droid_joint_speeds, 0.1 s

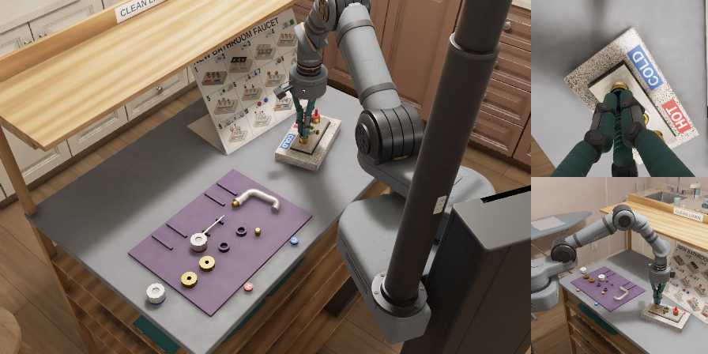R joints -25 27 56 86 -11 45 21, 631 49 93, 0 0 -100, 57 82 0, 7. Torso joints 881. Base. Camera -472 540 1072, 68 -23 -70, -32 -95 0

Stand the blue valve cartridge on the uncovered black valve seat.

[0.00, 0.00, 0.04, -0.01, 0.01, -0.04, 0.01, 1.00, 0.000, 0.000, 0.000, 0.00]
